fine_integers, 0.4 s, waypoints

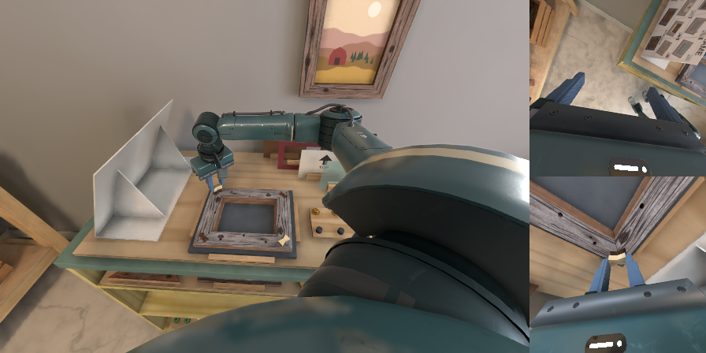R 518 -273 79, 13 -1 -99, 6 100 -1, 28. L 596 253 415, 29 -19 -94, -56 -83 -1, 110. Base. Head -45 42. Camera 88 -59 522, 52 -53 -67, -71 -71 0
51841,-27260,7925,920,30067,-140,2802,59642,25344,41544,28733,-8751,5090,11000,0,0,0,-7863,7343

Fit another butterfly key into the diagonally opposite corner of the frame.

51910,-27105,7738,970,30022,-131,1700,59658,25315,41532,28730,-8750,5090,11000,11,22,0,-7841,7340
